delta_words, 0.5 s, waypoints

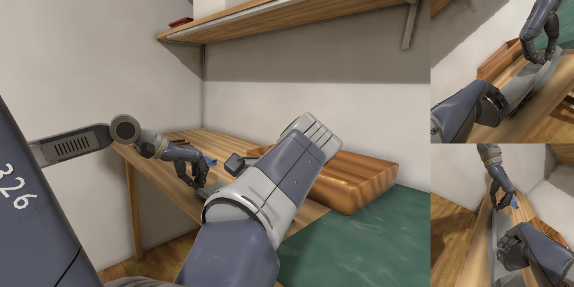R 72 274 449, -5 99 14, -33 -15 93, 0, tips 16 42 121, 20 57 124, 4 57 124, -13 55 122, -28 56 109. L -46 274 575, 28 95 11, -88 30 -36, 0, tips 16 -41 122, 21 -54 124, 4 -54 124, -13 -51 122, -27 -53 109. Base. Camera 1070, 0 27 96, 100 -1 0

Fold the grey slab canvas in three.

R left 1 down 6 near 1 tipaway 0 open 1t500502499i500497499m500499500r500500500l500501500 L left 1 down 6 near 1 tipaway 0t501495498i500505498m500501500r500500500l500500500 B500500500
